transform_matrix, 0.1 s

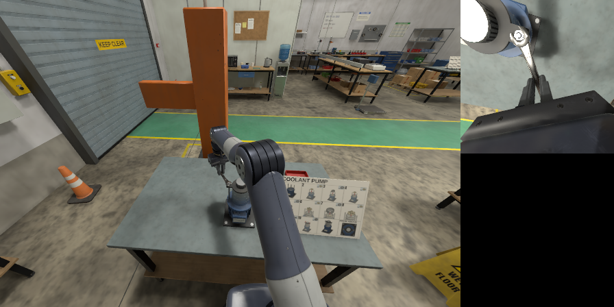R 593 252 1017, -1 0 -100, -53 85 1, 12. Base. Camera 27 161 1580, 79 6 -61, 8 -100 0
matrix: -0.847 -0.532 -0.011 0.593 -0.532 0.847 0.003 0.252 0.008 0.009 -1.000 1.017; gripper: 0.012
base: 0.000 0.000 0.000

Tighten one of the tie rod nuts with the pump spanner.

matrix: -0.905 -0.424 -0.003 0.600 -0.424 0.905 0.003 0.243 0.001 0.004 -1.000 1.017; gripper: 0.000
